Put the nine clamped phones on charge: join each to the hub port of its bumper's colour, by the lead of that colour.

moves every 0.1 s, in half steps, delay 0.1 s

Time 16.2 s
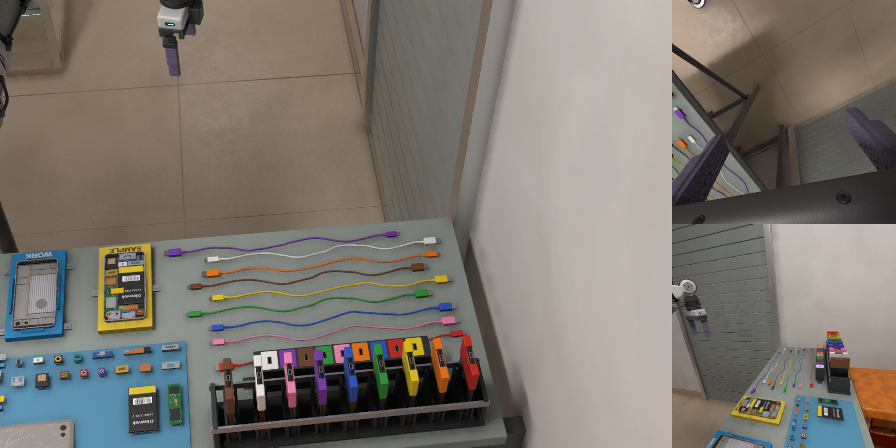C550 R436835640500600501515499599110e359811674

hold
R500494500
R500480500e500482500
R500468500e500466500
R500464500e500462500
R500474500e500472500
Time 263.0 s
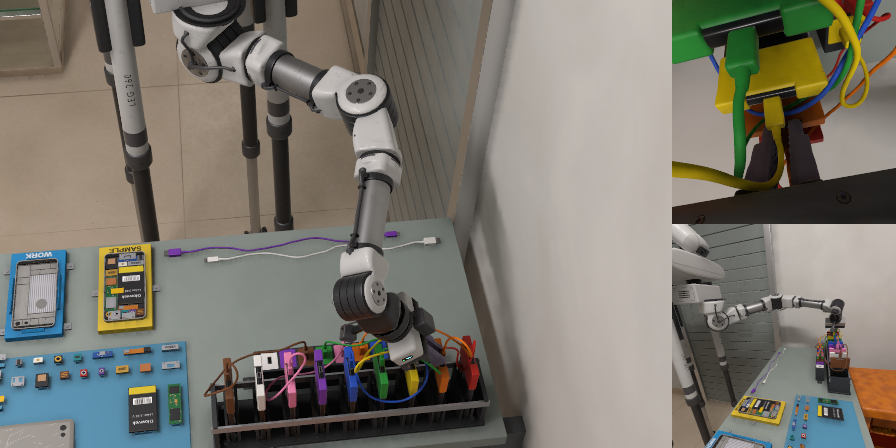C550 R553860484560579507487501599011e522803570

hold
hold
R500498500
R496484499
R486460499e494474501
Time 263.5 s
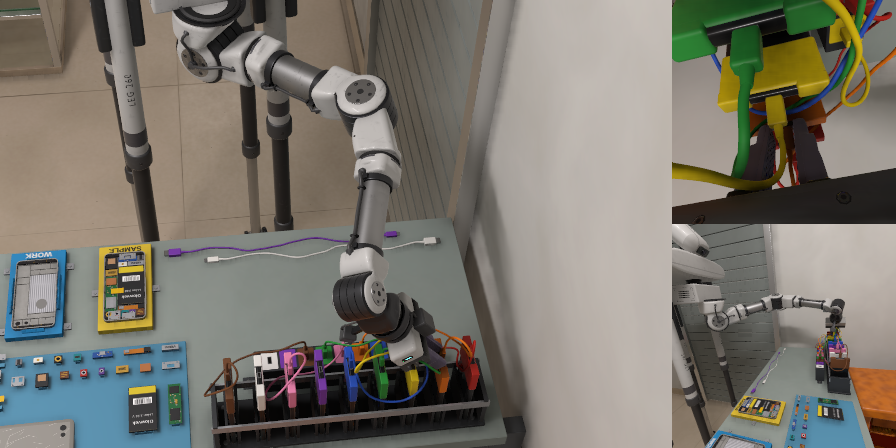C550 R553859484560579507487501599019e522803570

R474438511503506500500e499456514
R470426533506516502500e513446540
R475438563512528504504e532448574
R482464594518542506500e545450607
R486490612524554505500e550466626
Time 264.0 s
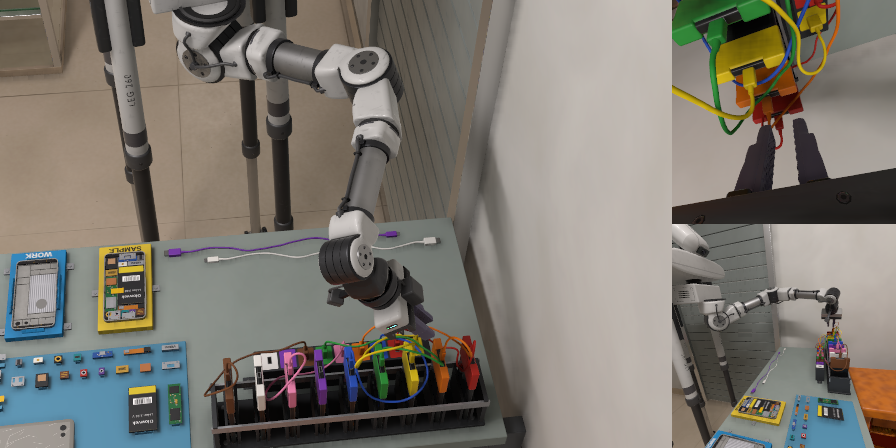C550 R547844491560580503499497600019e525792579

R489506617528558503500e549496627
R493516612533562503500
R496528605538564499500e528510609
R496536598544566495500e522520594
R500544590549568495500
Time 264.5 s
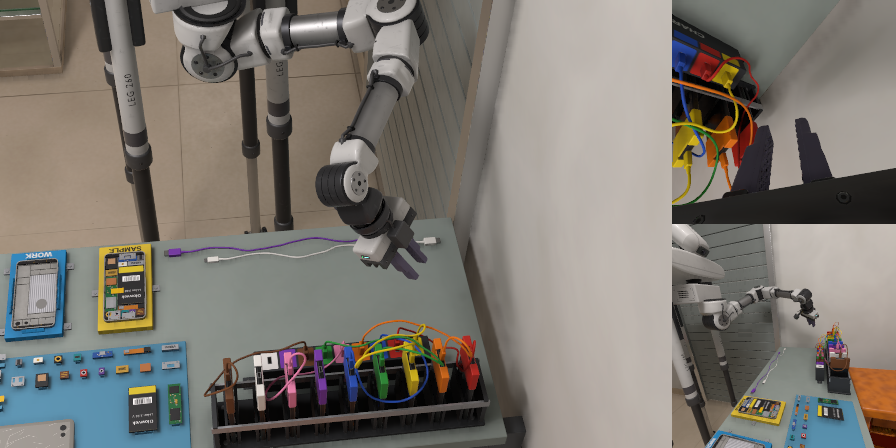C550 R545846521558581494550470581023e536789611

R504546581553568493500
R506550575556568489500e503510550
R507552568560566487500e503512535
R509554564562564487500e499498522
R510552563565562487500e501506518
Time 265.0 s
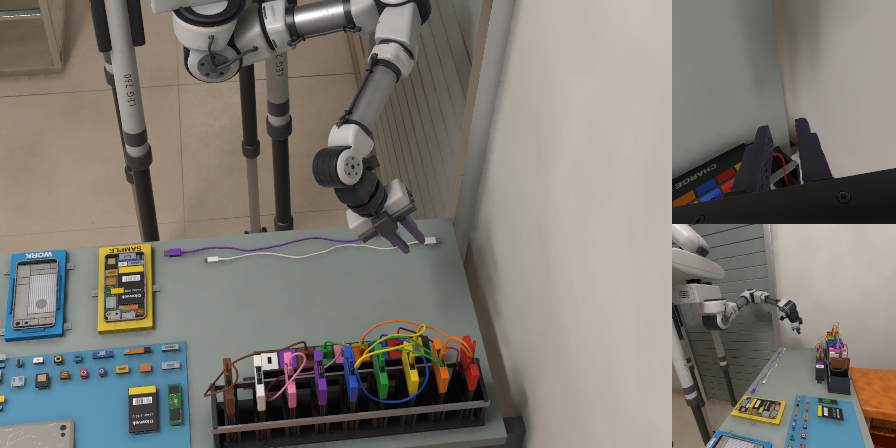C550 R546859543562578497578438513023e538792628

R509552562568562486500e501504508
R509552562570560487500e504512508
R509550562570558487500e501504498
R507552563572556487500e498490483
R507550563572552487500e502504484
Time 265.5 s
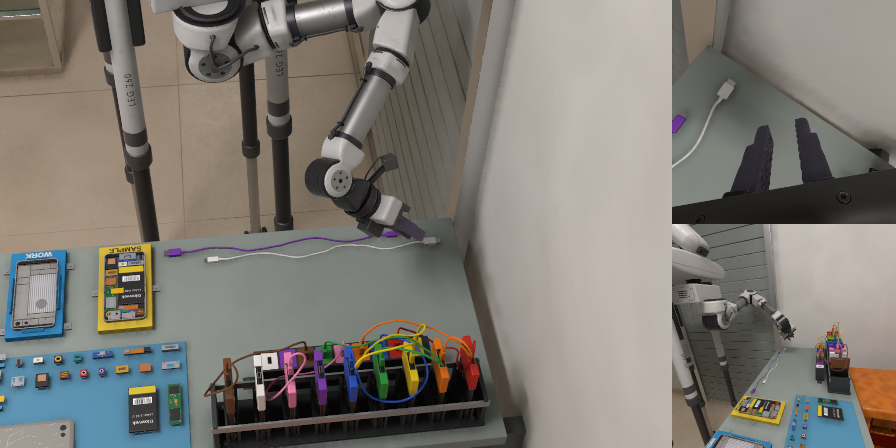C550 R549874560573568506553448433023e539793630

R504550558568546489500e506518482
R503552552560538490500
R501550538546528492500
R500548520525514497500
R500538507510506500500
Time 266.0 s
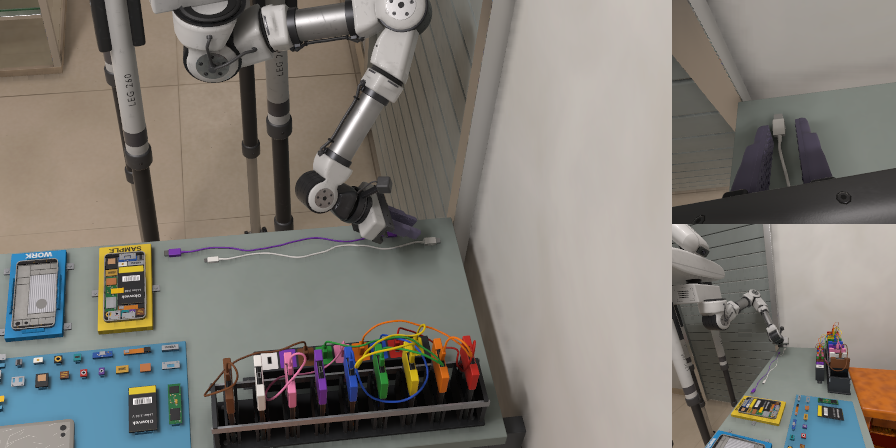C550 R551887574584554511516496401023e540795623

R500518503503502500500
hold
hold
hold
R512504501
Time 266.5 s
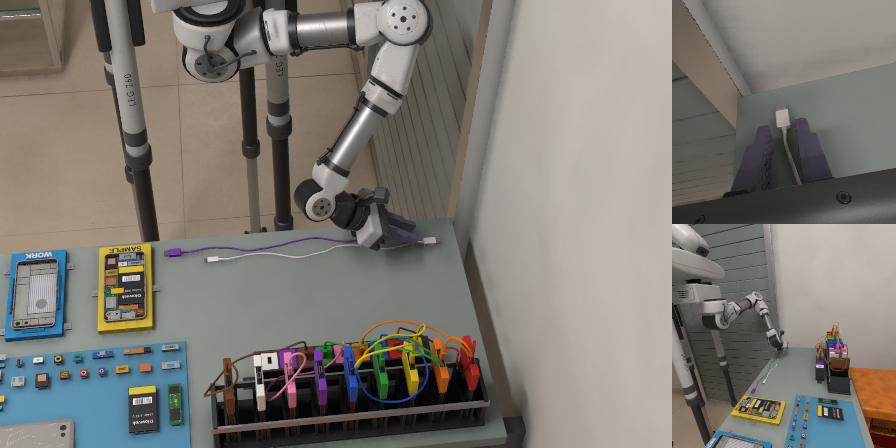C550 R551892575584553511513500401023e540799621

R524510505e503512522
R531514509e505524536
R532518507500502500500e505520534
R526520505
R516522505
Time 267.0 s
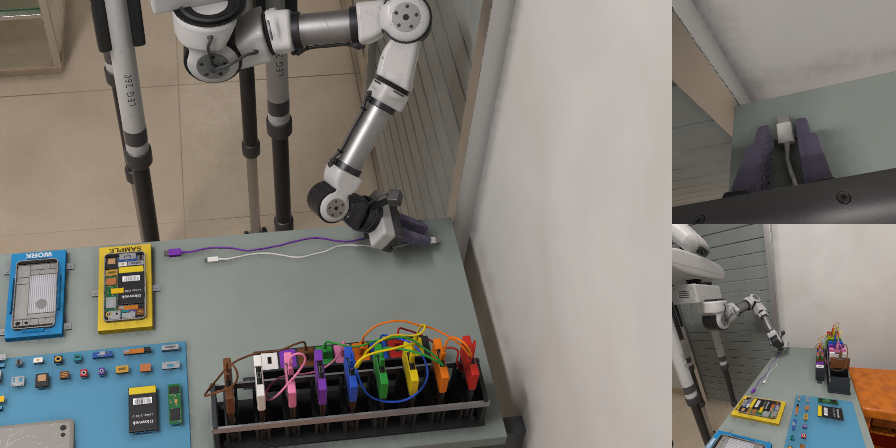C550 R558896577584553511513500401023e541802627

R508522503
R503516500
R500508500
R500504500
hold
R500504500499500502477
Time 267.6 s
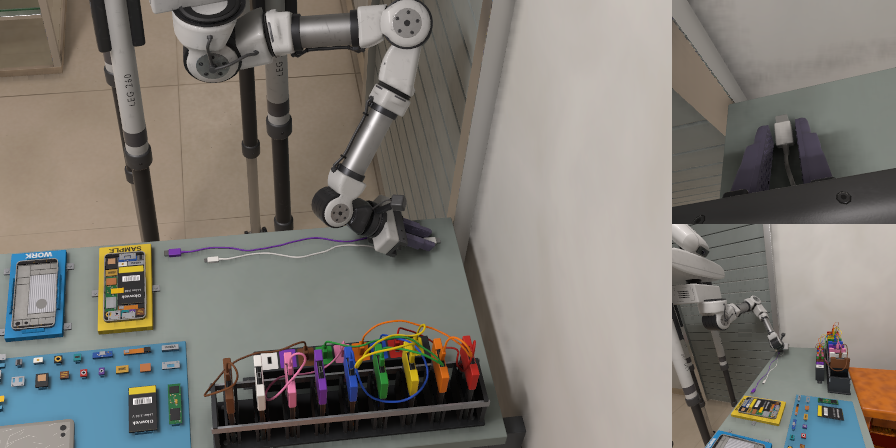C550 R560899577585552511513500401023e542805627

hold
hold
hold
hold
hold
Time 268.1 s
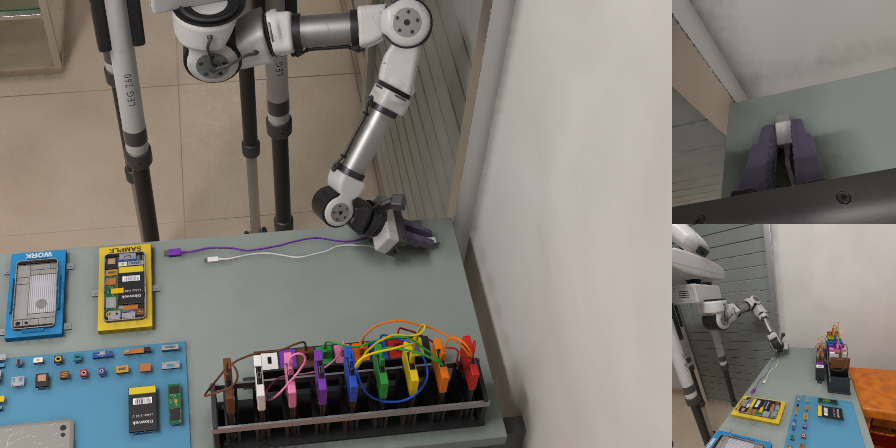C550 R560899578584552511513500401015e542805627

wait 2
R493478492501500506500
R481456486502500511500
R453450472502500524500
R425460456502502537500
R410470447502502544500
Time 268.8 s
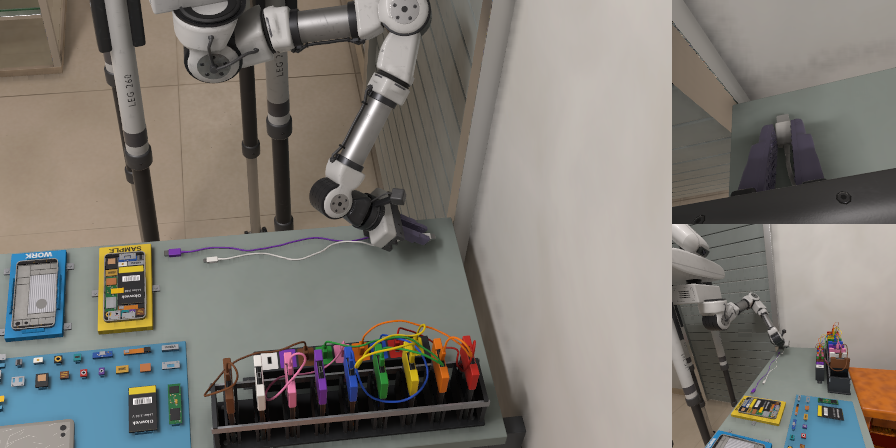C550 R554892574579560512513502401015e540798628

R404474445502502547500
R401478445499502547500e498492483
R400478447498504546500
R399478448496504545500
R397478450493504545500
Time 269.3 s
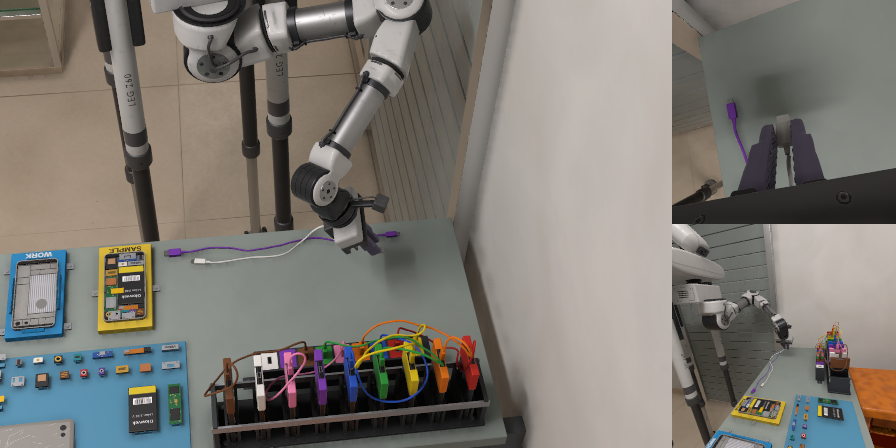C550 R528885560548587511508508401015e539795625

R399476451489504544500
R401476452485504544500e507530500
R407474447483502545500
R413472439482500547500
R427474427481498548500
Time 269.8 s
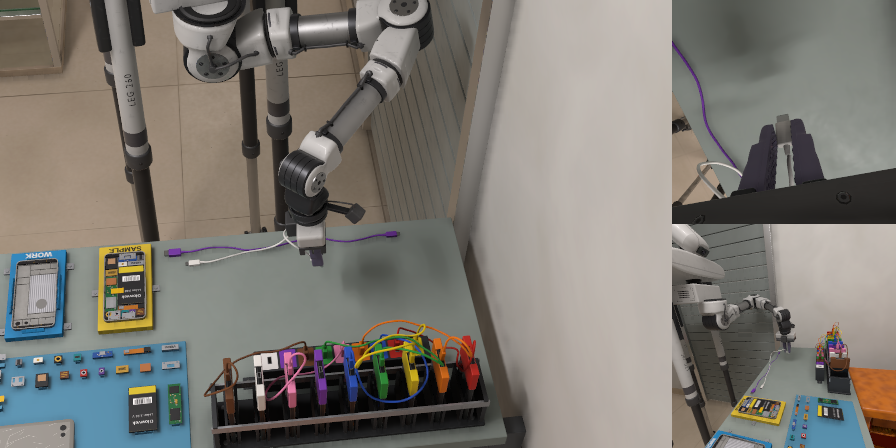C550 R501878547509600500503499400015e541803624

R440474417479496547500e506564482
R455474403482496544500e502562464
R468476393485496539500e498556446
R481482386488496536500e492554434
R491488383491498531500e487550425
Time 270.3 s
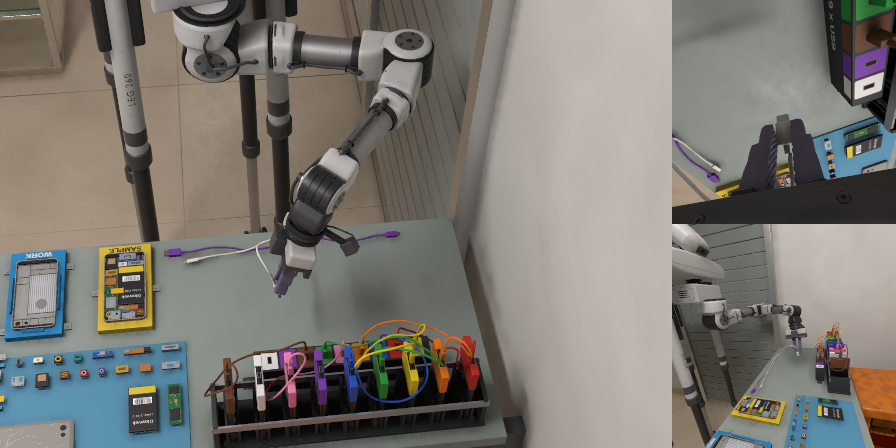C550 R485871523468593484508486401015e542819615

R496500392493498525500e482540424
R498516410494498518500
R501532446496498509500
R502544481
R501530498500500500500
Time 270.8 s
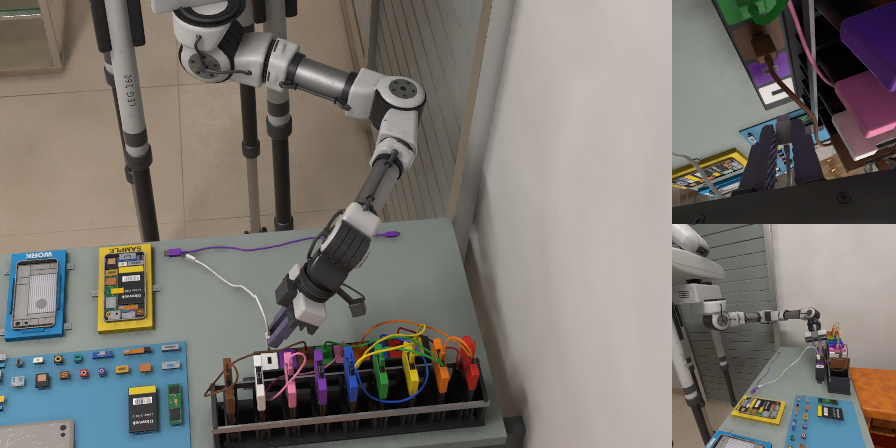C550 R484873498449583479513483402015e538830598

R500512500
R500502500
hold
hold
R500506500
R500512500
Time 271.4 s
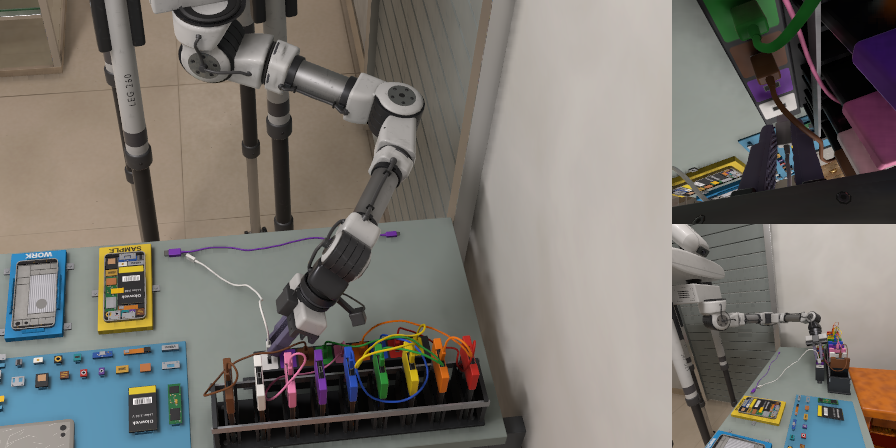C550 R484877498449583479513483402015e537833598

R500512500
R502510501
R502510501
R500510500
R501510498
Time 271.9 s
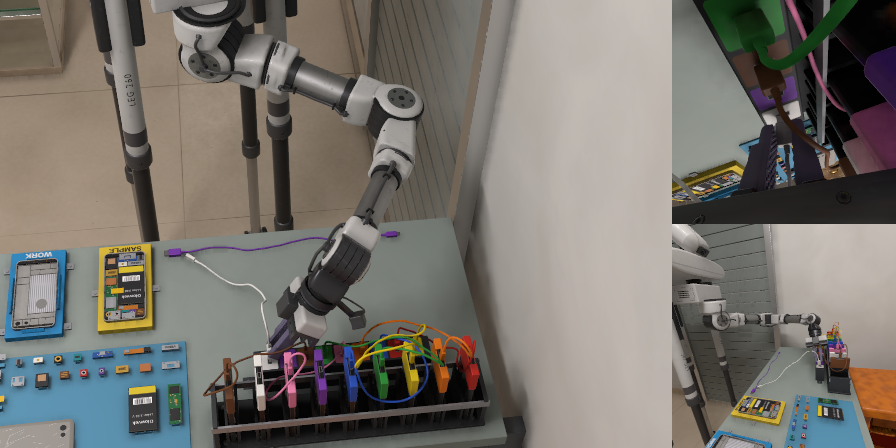C550 R484880498449583479513483402015e537835598

R500512500e500498497
R500514500
R500516500
hold
hold
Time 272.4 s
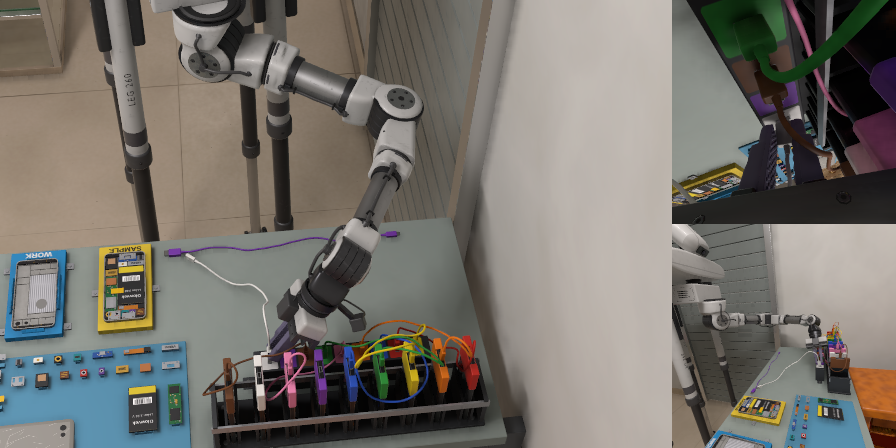C550 R484881497448583478513482402015e537835598

R500508500
R500504500501500498510
R500502500501500498508
hold
hold
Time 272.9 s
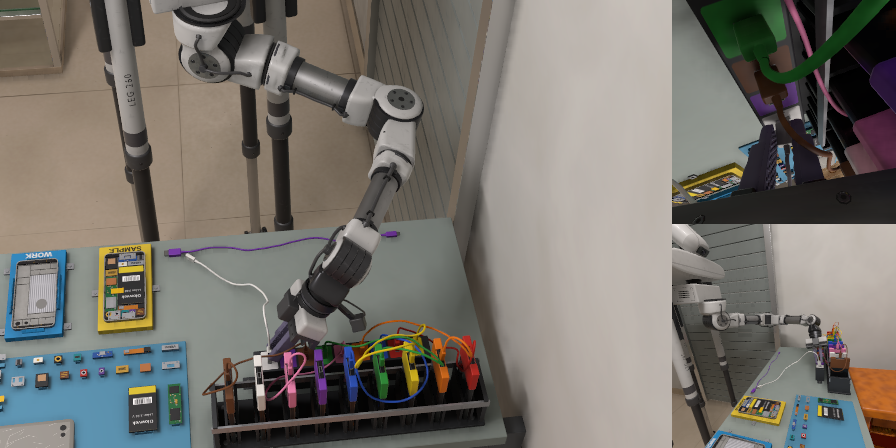C550 R484881497448583478513482402015e537835598

hold
hold
R500500500502500497500
R498500499502498484500
R497498500505496471500
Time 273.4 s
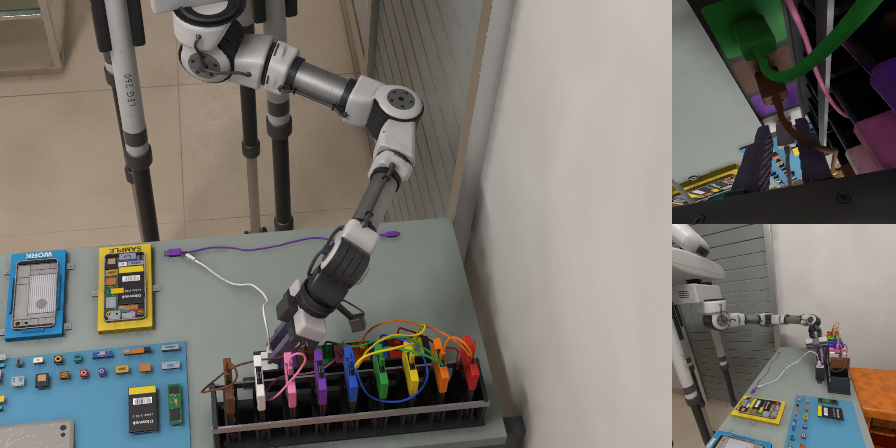C550 R484882497451585479513483402023e537835598

R497496500507494465500e497432470
R497498500509494464500
R498500499513496467500
R498500499516496469500
R498500499516496472500
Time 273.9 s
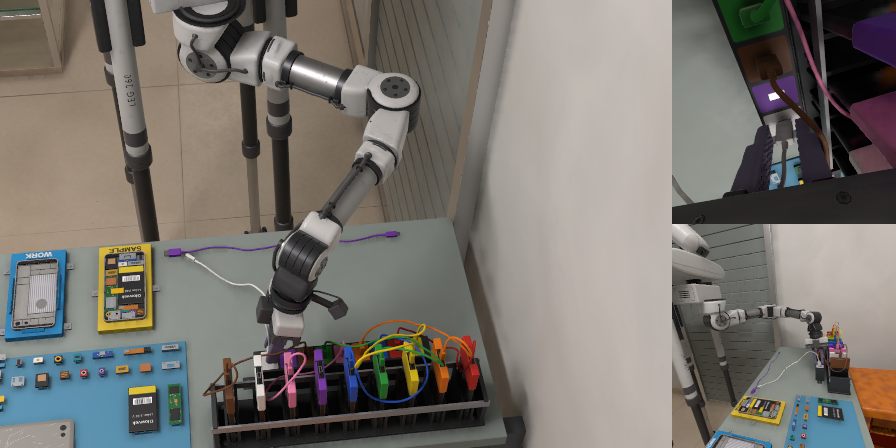C550 R483881497481597485512487402023e535819589

R498500499519498474500e470458447
R500498497518500479500
R500498497516500485500
hold
hold
